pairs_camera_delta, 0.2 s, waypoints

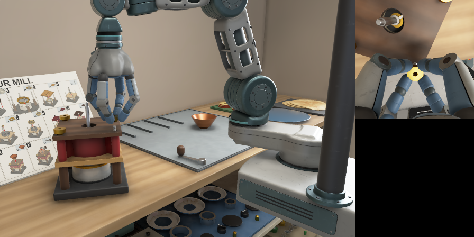R -157 -9 787, 0 97 26, 98 5 -20, 20, tips 0 -19 157, 20 0 157, 0 21 157, -19 0 157. Base. Camera 397, 0 -97 -26

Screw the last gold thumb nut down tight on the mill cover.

position x=+0 y=+5 z=+1 rotation rx=+0.0 ry=-0.1 rz=+0.0 grip=-15 thumb thumb_x=+0 thumb_y=+11 thumb_z=-5 index index_x=-20 index_y=+0 index_z=-11 middle middle_x=+0 middle_y=-21 middle_z=-11 ring ring_x=+21 ring_y=+0 ring_z=-12 | base forward=+0 left=+0 turn_left=+0.0
